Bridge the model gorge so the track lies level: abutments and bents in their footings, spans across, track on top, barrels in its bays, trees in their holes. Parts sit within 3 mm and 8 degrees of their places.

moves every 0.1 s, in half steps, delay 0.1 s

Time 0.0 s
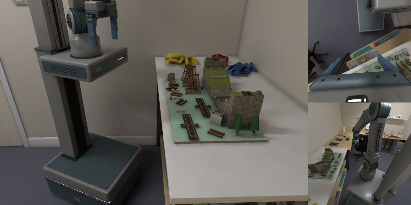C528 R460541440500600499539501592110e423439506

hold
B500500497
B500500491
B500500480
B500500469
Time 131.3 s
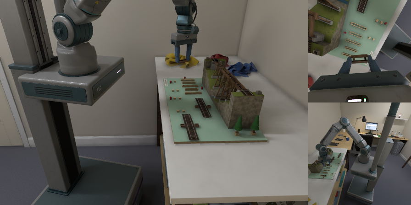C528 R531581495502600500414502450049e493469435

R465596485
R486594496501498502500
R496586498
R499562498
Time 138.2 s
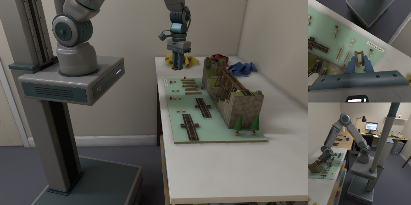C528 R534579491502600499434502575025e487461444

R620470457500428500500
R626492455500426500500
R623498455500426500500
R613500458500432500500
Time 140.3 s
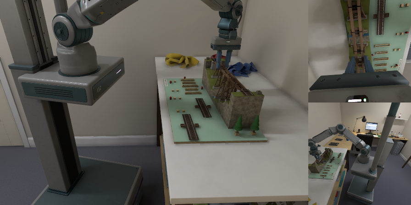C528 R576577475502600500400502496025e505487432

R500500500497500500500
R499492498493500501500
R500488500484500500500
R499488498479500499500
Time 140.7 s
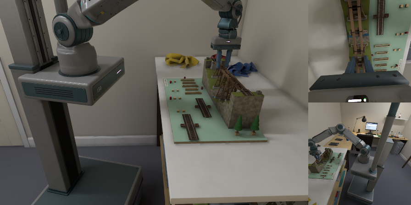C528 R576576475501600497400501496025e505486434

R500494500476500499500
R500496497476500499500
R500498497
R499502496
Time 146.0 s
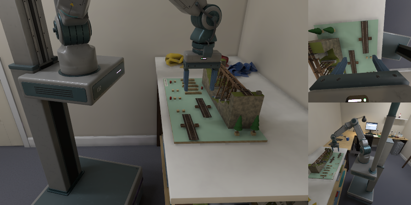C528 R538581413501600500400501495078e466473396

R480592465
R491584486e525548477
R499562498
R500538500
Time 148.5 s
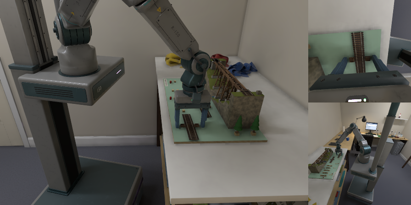C528 R534607406501600500400501495063e473486391

hold
hold
R500500500500500500494
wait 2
R500490500
R500476500
R500446500
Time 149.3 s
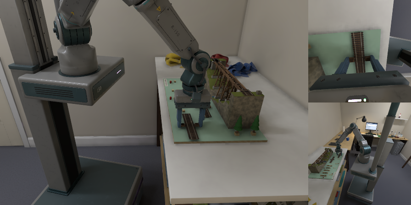C528 R534605406501600500400501495063e472484391

R500420500
R508400504
R521396514e471456518
R549398532
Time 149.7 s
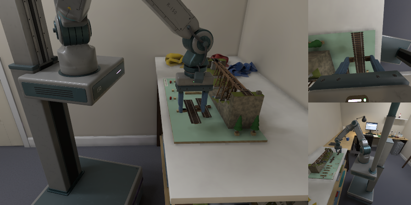C528 R536586407501600499400501495063e466474395

R576408552
R597436566
R606464571
R609486574
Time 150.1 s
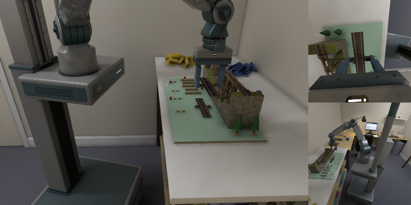C528 R554572419501600500400501495063e476474402

R608496573
R598502567e582552541
R584506556
R555510536
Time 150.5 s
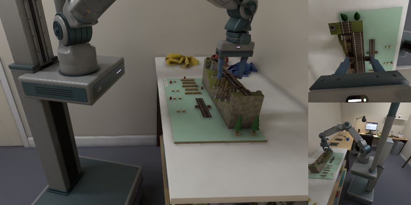C528 R574572433500600500400500495063e493484411

R528510519
R509506505
hold
R500500500
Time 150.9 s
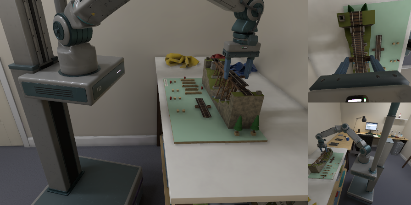C528 R578573436501600500400501495063e496487413

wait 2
R500502500500502500500
R500504503
R500508503
R500512503
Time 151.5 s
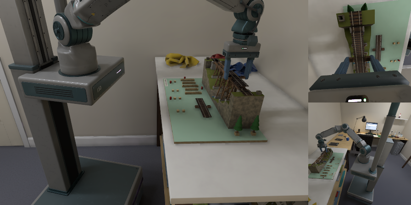C528 R578574436501600500400501496063e497487413

R500510500
R500506500
R500502497
R499502496
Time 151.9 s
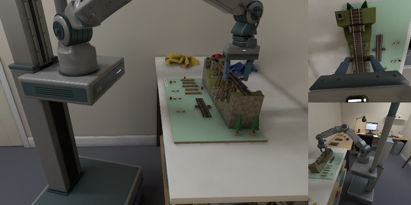C528 R578575436501600500400501496063e497488413

hold
R499502498
R500502500
hold
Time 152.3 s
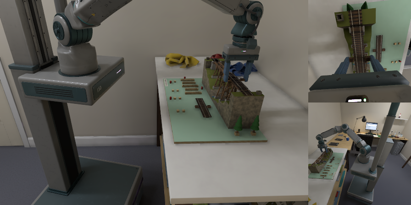C528 R577576435501600500400501496063e497488413

hold
hold
R500500500500500500514
R500500500500500500509
hold
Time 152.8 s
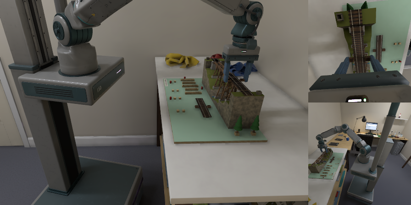C528 R578576435501600500400501496077e497488413

hold
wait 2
R500494500
R500482500
R496470501
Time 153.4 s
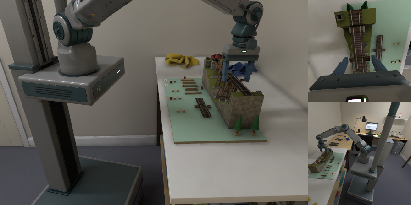C528 R578575435501600500400501496072e497487413

R486466501
R459472507
R426486514
R403500517500500500505e441446484
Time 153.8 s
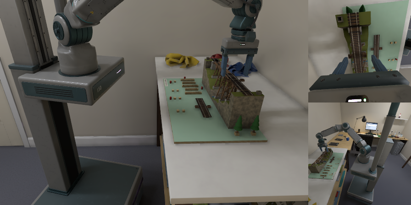C528 R572569436501600500400501496072e490480412

R396510517e441450484
R414532515501500502497
R446558510
R475582505
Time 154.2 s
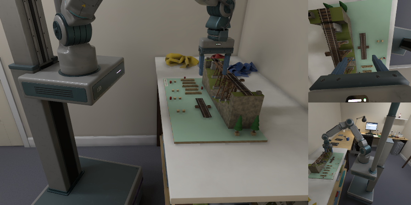C528 R553574440501600500400501496074e482473410

R493594501
R498594501
R498592501e539550494
R500576500e531544493
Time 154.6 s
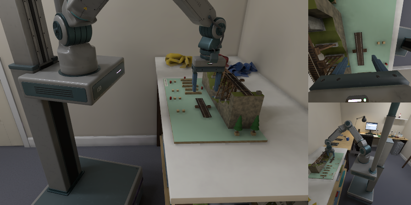C528 R552593440501600500400501496074e490482409

R500552500
R500526500
R500510500
hold
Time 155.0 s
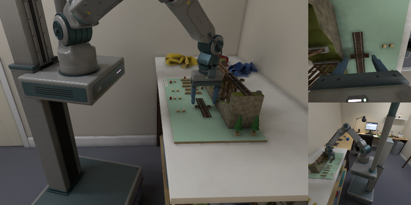C528 R552602440501600500400501496074e493486408

hold
hold
R500504500
R500512500
R500520500
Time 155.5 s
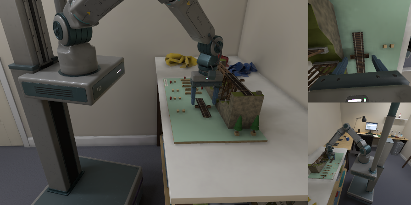C528 R552603440501600500400501496074e493487408

R500524500
R500516500
hold
R500500500
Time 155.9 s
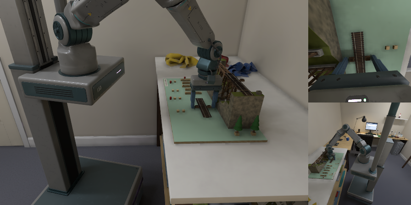C528 R552607440501600500400501496074e494489409

R500500500500500500485
hold
hold
hold
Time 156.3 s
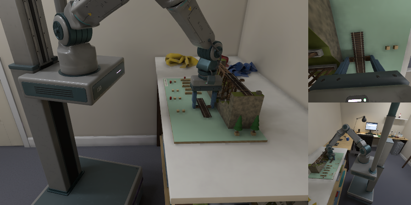C528 R552607440501600500400501496063e494489409

hold
R499500498500500500494
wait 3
R500490500
R500476500
R500446500
R500420500
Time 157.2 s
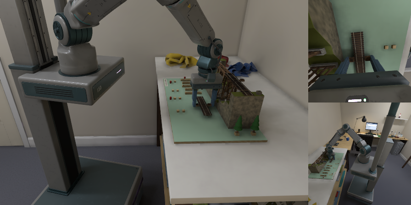C528 R552602440501600500400501496063e492486409

R500400500e459448500
R500396500e457450501
R505398506e464454509
R514406520e477464519
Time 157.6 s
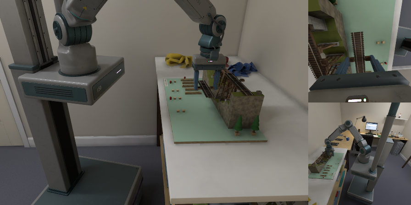C528 R552581440501600500400501496063e484475410

R533432550e510486531
R554460577e542510543
R570486596e565528555
R573498606e572538563
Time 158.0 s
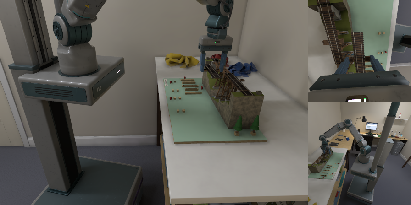C528 R562571454500600500400500496063e490475418

R570502603e570542567
R564506592e562542563
R547510565
R529514539
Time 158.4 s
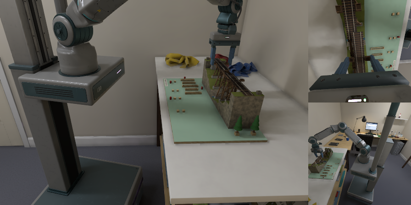C528 R575572473500600500400500496063e503484430

R513508516
R504502505
hold
hold
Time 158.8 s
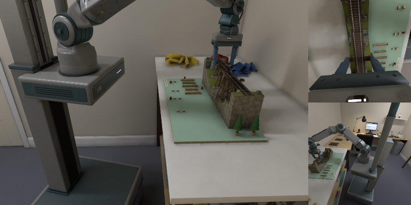C528 R576573475501600500400501496063e504485432

hold
R498500501503500500500
R500500503506500501500
R498504501
R500510500503500500500
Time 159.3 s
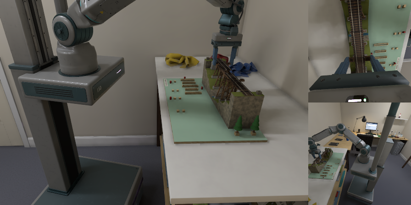C528 R576573475501600502400501496063e504486431

R500512500
hold
R500504497
R499502496
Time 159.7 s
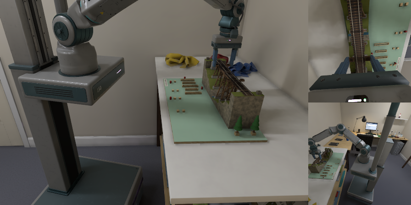C528 R576575475500600503400501496063e505487431

hold
R499500498497500500500
R500502500
R500504500496500501500
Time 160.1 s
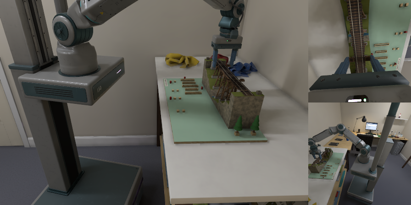C528 R576575475501600502400501496063e505486431

R500504500496500501500
hold
R498502501
R500502500
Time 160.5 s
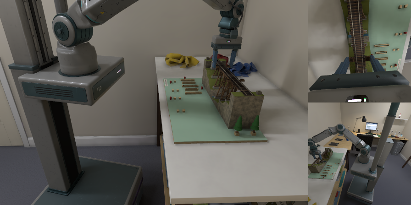C528 R576576475500600500400500496063e505487432

hold
hold
hold
R500500500500500500514
R500500500500500500509
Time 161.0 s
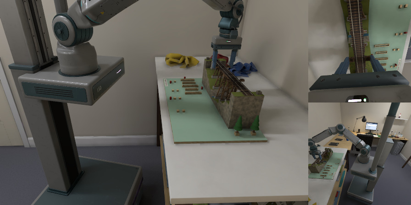C528 R576576475500600500400500496063e505487432

hold
hold
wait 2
R500496500
R498486501
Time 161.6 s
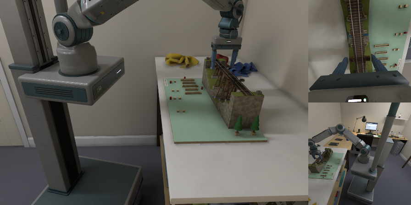C528 R576576475500600500400500496072e505487432

R495474504
R482460522
R467452545500500500460
R447462574500500500460
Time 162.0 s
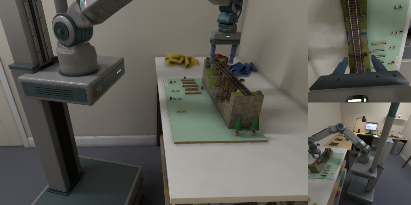C528 R573569479500600500400500496060e503481434

R429484591500500500463e484464531
R421498600e486470537
R419506604500498500500e491474543
R421528603e500486551
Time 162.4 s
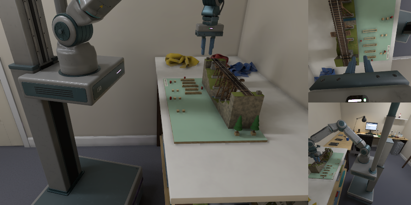C528 R558567499501600500400501496023e500475442

R423552598e510500556
R436576583e520516553
R449588564e526528548
R471596537e532540536
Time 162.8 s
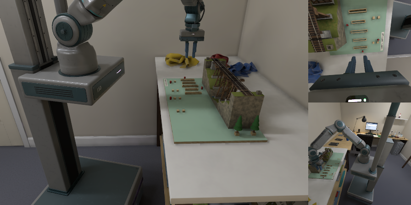C528 R544581517501600500400501496023e503477453

R489594514502500499500e532546523
R497584503
R500570500
R500544500
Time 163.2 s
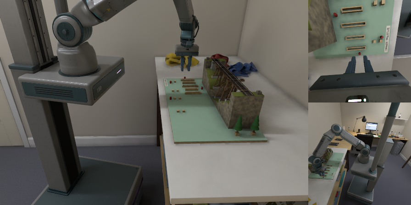C528 R543599519501600500400501496023e509486457

R500520500
hold
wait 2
R500504500
R500512500
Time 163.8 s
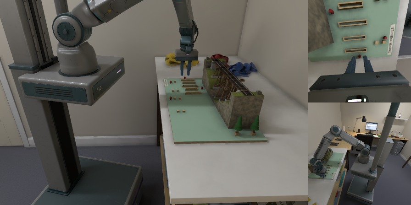C528 R543601519501600501400501495023e510487458

R500520500498500501500
R501524502
R500516500
R500508500
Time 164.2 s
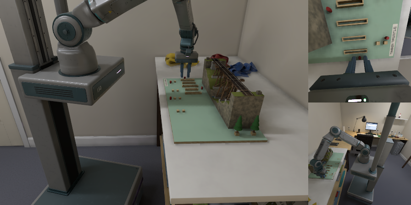C528 R543606519501600500400501496023e511490460

hold
hold
R500500500500500500484
hold
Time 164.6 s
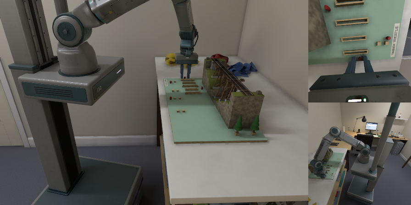C528 R543606519501600500400501495023e511490460

hold
hold
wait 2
R500490500
R500474500
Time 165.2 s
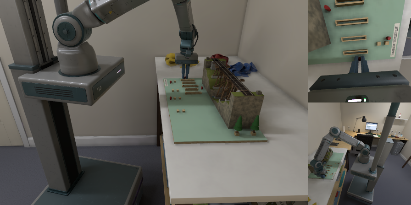C528 R543605519501600500400501495007e511490460

R500446500
R499420498
R500400497e469450474
R505394493
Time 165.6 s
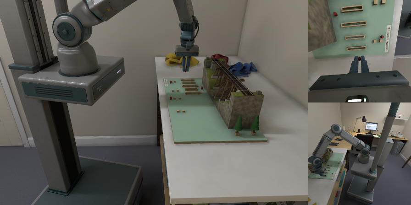C528 R543591519501600500400501496007e506481456

R519398479
R538406461
R561432435
R579460416
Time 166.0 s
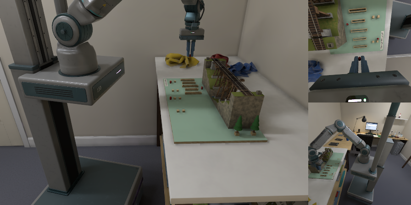C528 R550572511501600500400501495007e501474449

R587484404
R590494401e516534453
R589500403e520540455
R587502404e519542464
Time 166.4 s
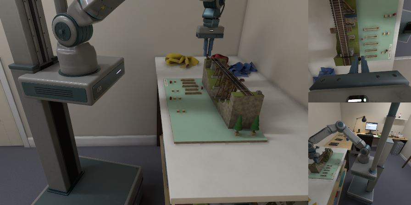C528 R568569491500600500400500496007e503480439

R579504413e518540475
R566506426499500498500e516538482
R543506452
R521506475
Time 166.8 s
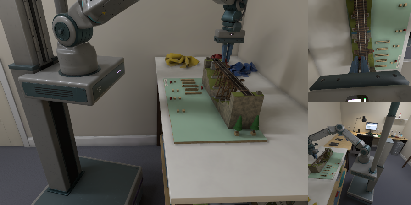C528 R581570476500600500400500496007e507488435

R507502492
R502502499
hold
R500500500
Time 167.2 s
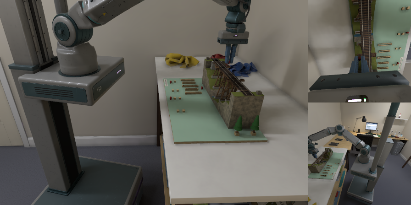C528 R582571475501600499400501496007e507489435

hold
R500500500
R500504500
R500510500
R499514498
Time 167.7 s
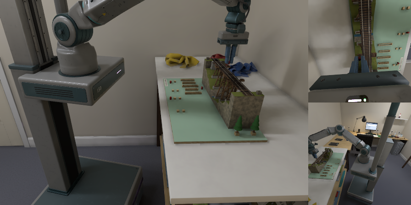C528 R582572475501600499400501496007e507489435

R500512500
R500508500
hold
hold
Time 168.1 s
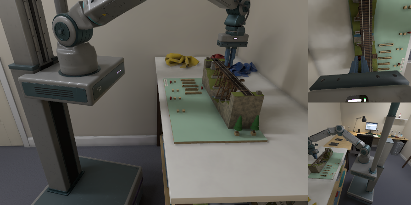C528 R582574475501600499400501496007e508490435

hold
R500500500500500500509
hold
hold
hold
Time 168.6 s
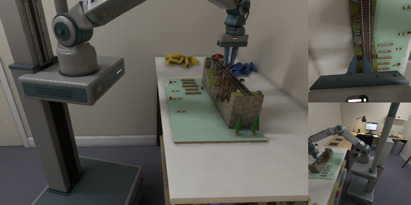C528 R582574475501600499400501496016e508490435

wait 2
R500486500
R499476498
R491472502
R479478509
R449488526
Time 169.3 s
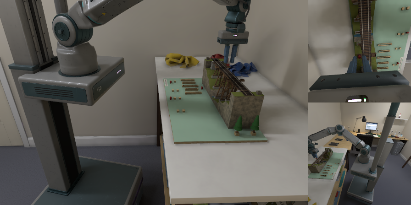C528 R581570475501600499400501496016e506486435

R419498540500500500506
R395516549e464450493
R385532552e468456498
R381546553
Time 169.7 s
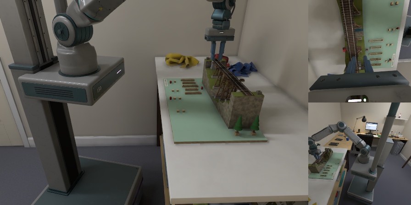C528 R564571484501600499400501496022e499477434

R380550556
R380554556501500502500
R382556552
R393554546e498488535
